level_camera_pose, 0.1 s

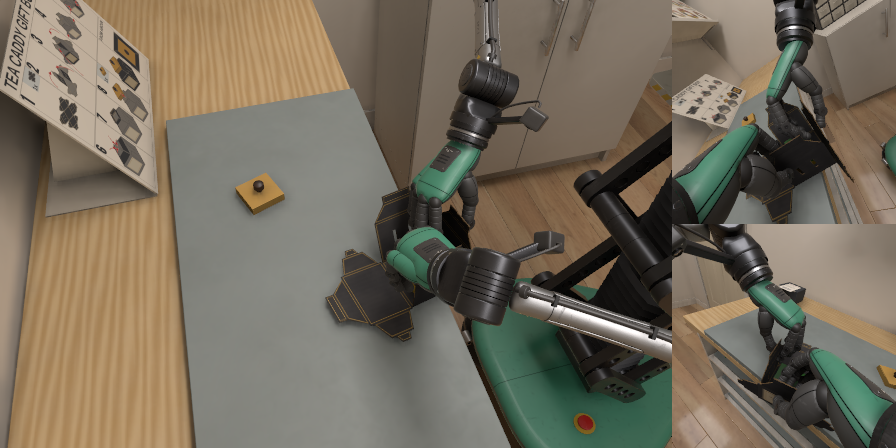R 160 655 507, 21 91 -36, -85 -1 -52, 18, tips 16 34 122, 21 65 124, 4 69 124, -12 67 122, -28 70 109. L 113 660 443, 2 99 16, 45 13 -88, 0, tips 15 -40 123, 21 -51 125, 4 -52 125, -12 -47 122, -28 -49 110. Base. Camera 742, -1 77 63, 100 2 0
R540664377521591464415499448018t500500500i500500500m500500500r500500500l500500500 L528665361502599516545513412000t500500500i500500500m500500500r500500500l500500500 B500500500

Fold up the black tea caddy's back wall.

R540664377522591464415500448017t500502499i500499499 Lt501487495i499509496m501505498l500499500
